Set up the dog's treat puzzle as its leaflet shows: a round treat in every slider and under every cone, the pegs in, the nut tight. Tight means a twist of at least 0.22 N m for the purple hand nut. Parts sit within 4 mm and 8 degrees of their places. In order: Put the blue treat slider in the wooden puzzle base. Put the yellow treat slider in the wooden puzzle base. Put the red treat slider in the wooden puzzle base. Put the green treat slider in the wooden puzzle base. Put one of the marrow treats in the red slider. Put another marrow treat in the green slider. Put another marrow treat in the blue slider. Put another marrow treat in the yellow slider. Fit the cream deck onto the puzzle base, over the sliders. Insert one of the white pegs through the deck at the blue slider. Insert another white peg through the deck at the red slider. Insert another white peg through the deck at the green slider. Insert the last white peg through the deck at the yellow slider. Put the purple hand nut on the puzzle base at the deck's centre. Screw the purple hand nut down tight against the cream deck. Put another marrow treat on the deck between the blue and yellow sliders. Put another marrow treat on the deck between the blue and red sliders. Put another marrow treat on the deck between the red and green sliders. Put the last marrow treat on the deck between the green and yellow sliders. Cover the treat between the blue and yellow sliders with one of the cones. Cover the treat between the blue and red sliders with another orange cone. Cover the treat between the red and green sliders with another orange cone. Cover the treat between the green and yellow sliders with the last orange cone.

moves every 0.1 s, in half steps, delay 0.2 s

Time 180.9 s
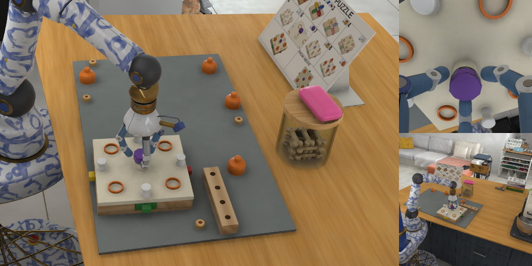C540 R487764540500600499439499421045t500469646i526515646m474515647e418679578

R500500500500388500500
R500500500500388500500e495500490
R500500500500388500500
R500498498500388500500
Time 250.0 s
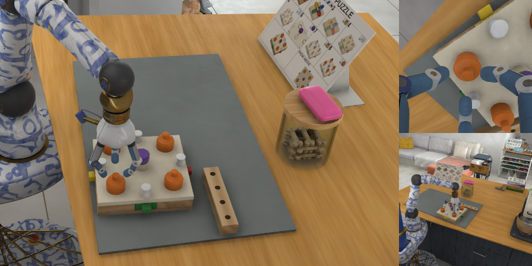C540 R473755519500600497580502560050t500466647i528516646m472516647e413679573

R446458446502500500500
R442476443
R450492448
R461502459500500500500
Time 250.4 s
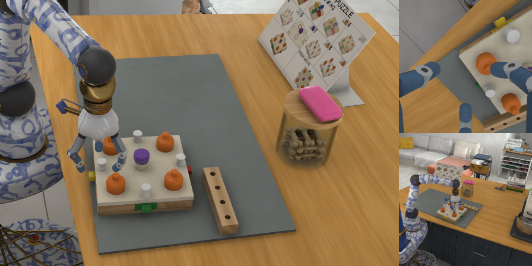C540 R463744509500600498580501560070t500457647i537521646m463521647e410678573

R476510476
R485512487
R494508496
hold
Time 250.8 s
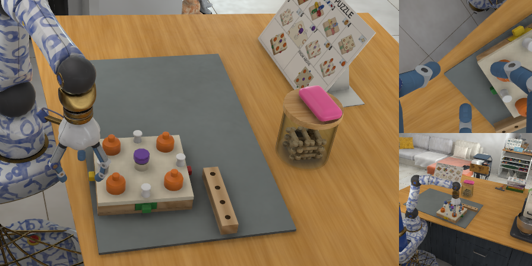C540 R455744502500600499580500560070t500457647i537522646m463521647e410679570

hold
hold
hold
hold
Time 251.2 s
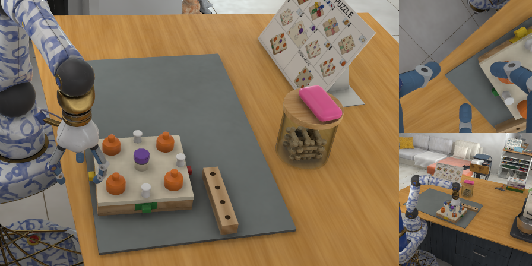C540 R455745501500600498580501560070t500457647i537522646m463521647e410679570

hold
hold
hold
hold
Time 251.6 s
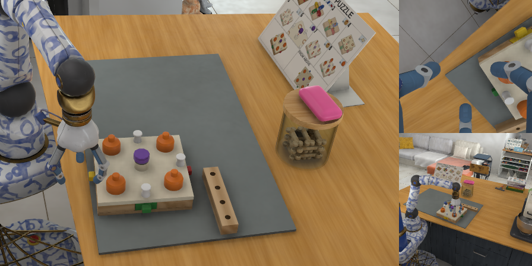C540 R455745501500600498580501560070t500457647i537522646m463521647e410679570

done
